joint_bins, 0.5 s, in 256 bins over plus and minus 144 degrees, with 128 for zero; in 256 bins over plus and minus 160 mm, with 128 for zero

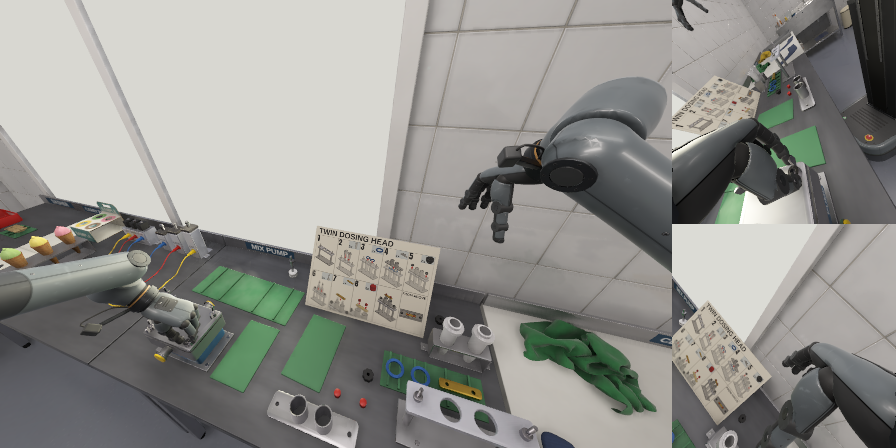R joints 42 76 -9 125 73 -96 48, 532 -275 482, 0 0 -100, 100 0 0, 96, tips 17 -13 122, 29 106 123, 6 107 125, -18 107 121. L joints 63 92 -90 91 144 -59 -99, 460 414 138, 0 0 -100, -6 100 0, 6, tips 24 -31 124, 25 -63 125, 6 -44 66, -13 -42 59. Torso joints 764. Base. Camera 140 4 719, 83 3 -55, 4 -100 0

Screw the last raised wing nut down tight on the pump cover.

128 128 128 128 128 128 128 255 128 128 128 128 128 128 128 128 128 128 128 128 127 127 129 127 127 125 125 0 130 127 127 128 130 127 128 128 129 128 128 128 128 128 128 128
